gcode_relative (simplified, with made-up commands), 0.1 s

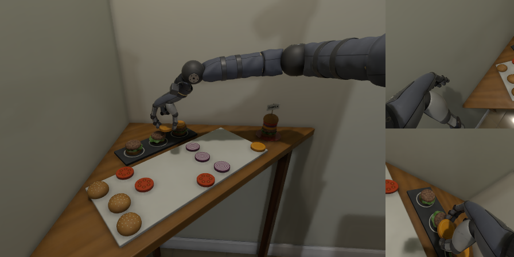R 675 -335 80, 0 1 -100, 100 5 0, 45, tips 16 12 124, 23 72 125, 7 73 125, -10 41 62, -22 40 56. L 586 228 325, 0 0 -100, -100 0 0, 96, tips 15 12 123, 21 -106 124, 4 -106 125, -13 -107 122, -28 -104 102. Camera 292 272 443, 36 -80 -47, -91 -40 -1

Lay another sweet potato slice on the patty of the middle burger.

T1 G91 G1 X8.4 Y3.6 Z-3.5 A0.0 B-0.1 C-0.2 S30.8
